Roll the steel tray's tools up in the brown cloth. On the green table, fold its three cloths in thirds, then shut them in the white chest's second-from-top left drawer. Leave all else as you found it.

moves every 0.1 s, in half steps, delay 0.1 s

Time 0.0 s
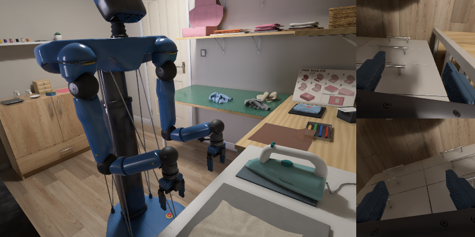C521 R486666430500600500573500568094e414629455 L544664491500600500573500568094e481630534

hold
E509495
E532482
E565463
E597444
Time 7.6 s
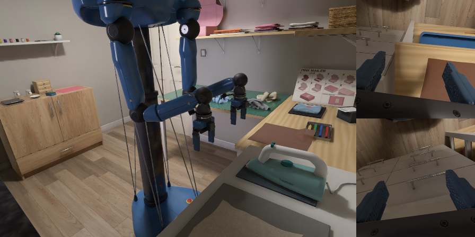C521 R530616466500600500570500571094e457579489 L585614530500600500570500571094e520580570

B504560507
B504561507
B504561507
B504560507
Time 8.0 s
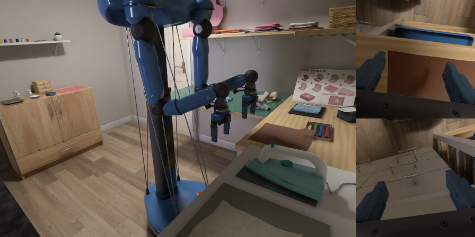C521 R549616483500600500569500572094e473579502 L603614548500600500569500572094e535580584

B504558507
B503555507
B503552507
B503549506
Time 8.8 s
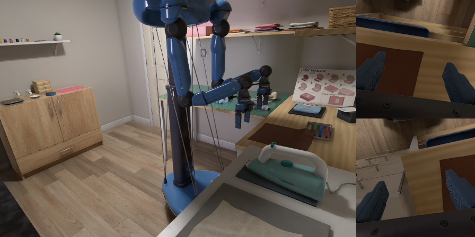C521 R585616517500600500566500575094e508579533 L636615583500600500566500575094e567580618

B502524503
B501518502
B501512501
B500506501
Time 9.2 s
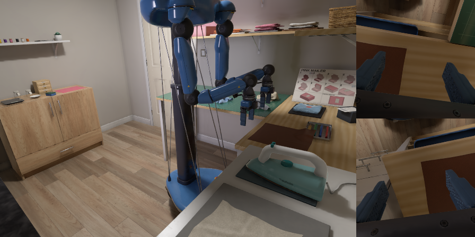C521 R593616524500600500566500575094e517579541 L643615591500600500565500576094e575580626

hold
hold
hold
hold
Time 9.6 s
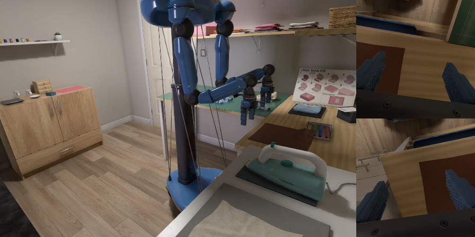C521 R593616525500600500566500576094e518579542 L644614592500600500565500576094e576580627

hold
R506502503
R530512515
R557524526
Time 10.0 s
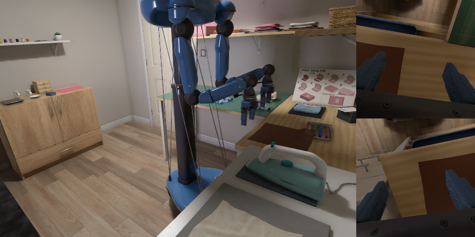C521 R594617525500600500566500575094e518579542 L644614592500600500565500576094e576580627

R570530531
R572530531
R568530531
R561532528500498500500
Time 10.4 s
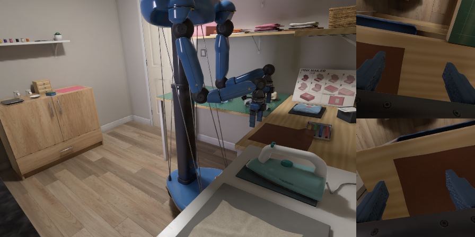C521 R609623532500600500566500576094e529577541 L644614592500600500565500576094e576580627

R547534523
R536534516
R527536511
R523538510
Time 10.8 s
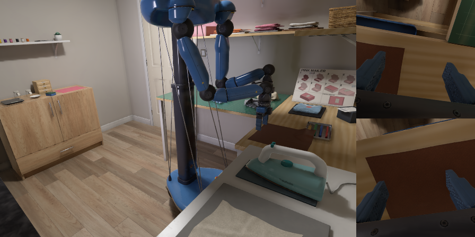C521 R620632537499600500565501576094e541574542 L644614592500600500565500576094e576580627

R523538510
R523534510
R513520507
hold
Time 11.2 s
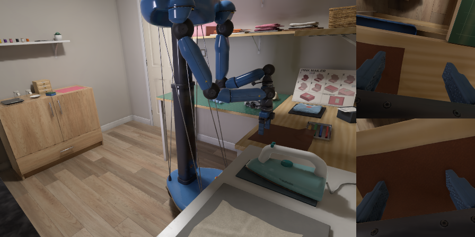C521 R624639539499600500565501576094e545572543 L644614592500600500565500576094e576580627

R498500500
hold
hold
hold
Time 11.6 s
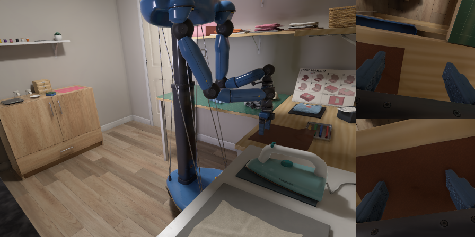C521 R624639539500600500565500576094e545572543 L644614592500600500565500576094e576580627

R500506500
R500512500
R500512500
R500510500
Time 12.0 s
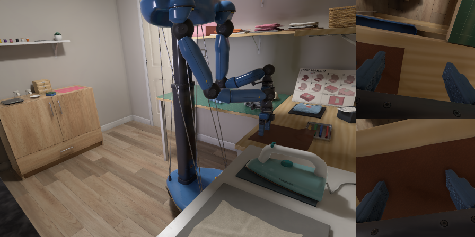C521 R624641539500600500565500576094e545572543 L644614592500600500565500576094e576580627

R500508500
hold
hold
hold
R500502500
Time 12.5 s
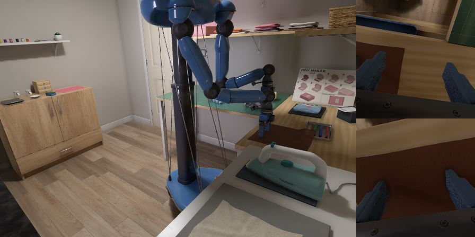C521 R624642539500600500565500576094e545572543 L644614592500600500565500576094e576580627

R500504500
hold
hold
hold
R498504500
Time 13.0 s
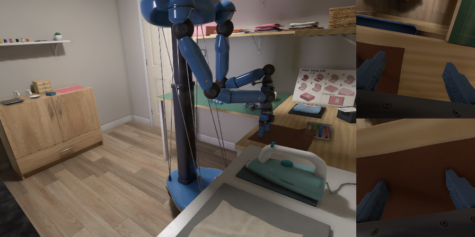C521 R624643539500600500565500576094e546572542 L644614592500600500565500576094e576580627

R498506500
hold
hold
R500504500
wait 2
R500506500
hold
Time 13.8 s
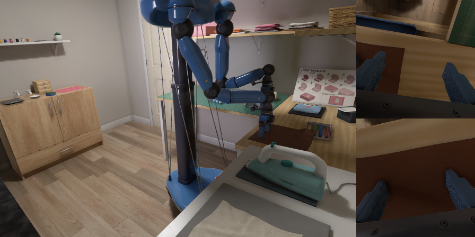C521 R624644539500600500565500576094e546572542 L643614592500600500565500576094e576580627

hold
R494504499
R490504499
R482504500
R472504503
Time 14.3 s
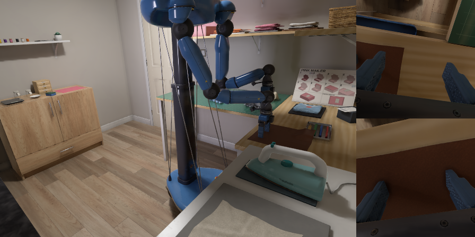C521 R623644539500600500565500576094e545572542 L644615592500600500565500576094e576580627

R468504503
R468504503
R470504505
R470504505
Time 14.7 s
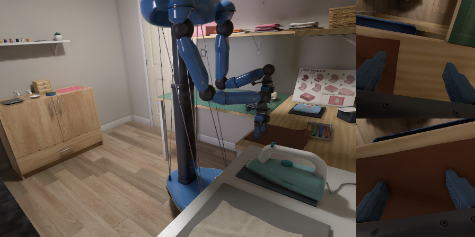C521 R617644539500600500565500576094e537575543 L644614592500600500565500576094e576580627

R470504503
R470504503
R470504503
R470504503
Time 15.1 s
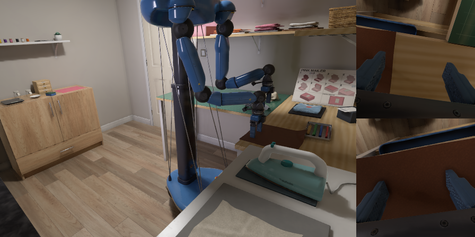C521 R611644540500600500565500576094e531577543 L644614592500600500565500576094e576580627

R468504505
R470504505
R482504502
R492504501
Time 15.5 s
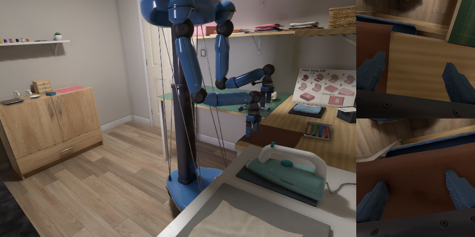C521 R606644541500600500565500576094e527578544 L644614592500600500565500576094e576580627

hold
hold
hold
hold
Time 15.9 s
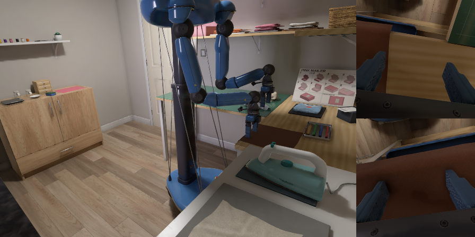C521 R606644541500600500565500576094e526578544 L644614592500600500565500576094e576580627

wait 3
R494474499500500500500 L507494493498512496500
R490446497500498500497 L516490484493522491496
R487444491496486498500 L529488473493526489500
R483456488492474497500 L538488464497528490492
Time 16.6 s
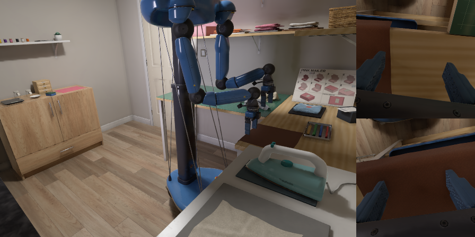C521 R604636540501600500563500577094e524579544 L646613589504600497573499568094e577580627

R480466486491468495500 L544488459499530490500
R480470484491466495500 L548490459497530490496
R480472482490466497500 L546490461497530490500
R480472484490466497497 L544488461497528490496
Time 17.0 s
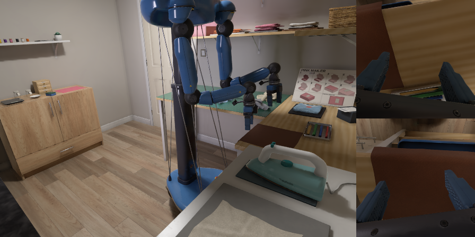C521 R600629537505600493543504590091e518579544 L656611581510599493587495550082e584580623

R478472484491466495500 L544488461497528490500
R478472484491466495500 L544488461497528490496
R480472484491466495500 L544488459497528490500
R480472484490466497497 L546490459499530488496
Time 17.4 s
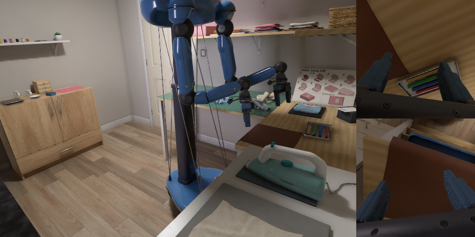C521 R595621533512599488514510598088e509580544 L667608571516598488595488527074e594578617

R480472484490468497500 L546490459499530488500
R480472484491468495500 L544490459497528492497
R482474484490468497500 L542492461502528498500
R484476484486468499500 L540494464506530501497
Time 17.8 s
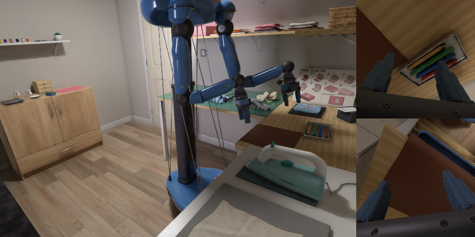C521 R591616530518597485493516598085e504580544 L676606563518597484598483508067e600577613

R484478484486468501500 L540494464509530505500
R484478484486468501500 L540496464511530505497
R484476484486468501500 L540496464511530505500
R484476484486468501500 L540496464511530505496
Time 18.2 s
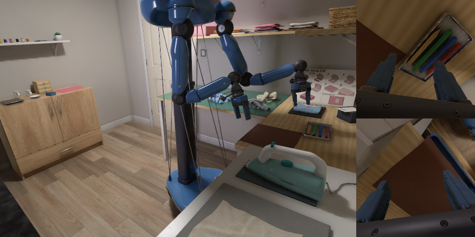C521 R587611526521596480469526591085e500580545 L685606554511599487598487484061e612571604

R484476484486468499500 L540494464509530505500
R482478484484468500500 L540494464509530505497
R482478484484470502500 L540494464511530505500
R484476486486470501500 L540494464511528505497
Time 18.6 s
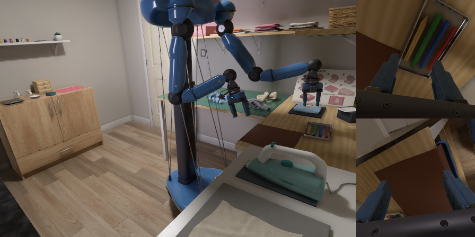C521 R583605522527593474445537575085e493579546 L695605545504600494591494458054e628558593

R486476485486468501500 L542496463509528505500
R486478485488470501500 L539496466509528505500
R491486491492482499500 L522496480506518501500
hold
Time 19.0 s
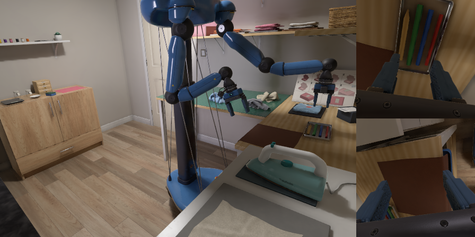C521 R581601519532591473432542559085e488578547 L703604538500600500581500442051e638545584

hold
hold
hold
hold
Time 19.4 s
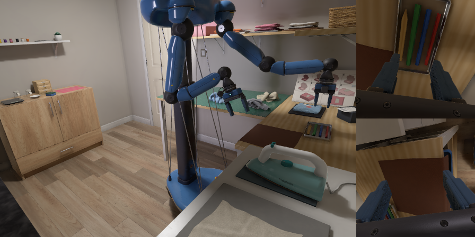C521 R580601520533590472432543559085e488578547 L703604539500600500581500442051e637545585

R500504500 L502504500
R500514500e502514500 L500514500e502512500
R498528500e502530500 L500526500e502530500
R500540500e502542500 L498540500e500540500
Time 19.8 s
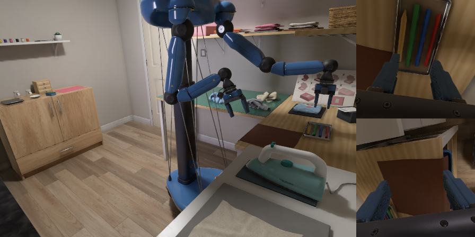C521 R581603519532590472432543559085e488579547 L703606539500600500581500442051e638546585

R500548500e498542500 L500550500e500540500
R500550500e496540500 L500552500e500540500
R500544500e498540500 L500544500e500540500
R500540500e502540500 L500538500e500540500
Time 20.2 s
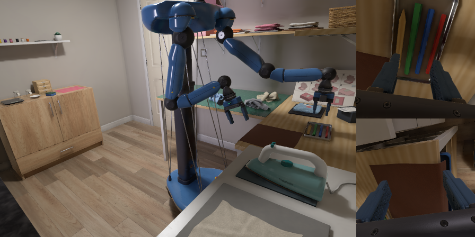C521 R581615519533590472432543559085e487590547 L703618539500600500581500442051e638557584

R498538500e502540500 L500536500e500540500
R498538500e502540500 L500538500e500540500
R500538500e502540500 L500538500e500540500
R500538500e502540500 L500540500e500540500
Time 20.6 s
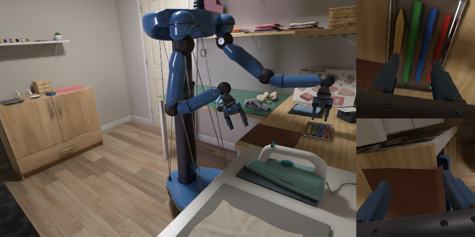C521 R580624519533590472432543559085e487599547 L703627539500600500581500442051e638566584

R500540500e502540500 L500538500e500540500
R500534500e504542500 L500532500e500540500
R500520500e508536499 L500518500e500534500
hold
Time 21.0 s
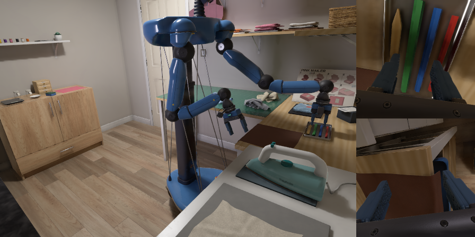C521 R581631519533590472432543559085e488607547 L703634538500600500581500442051e638575584

hold
hold
L498502502
hold
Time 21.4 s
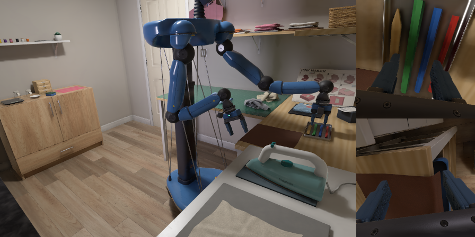C521 R581631519533590472432543559085e488608547 L703634539500600500581500442051e638575585

L502508498
L506522495
L505532493
L504528496
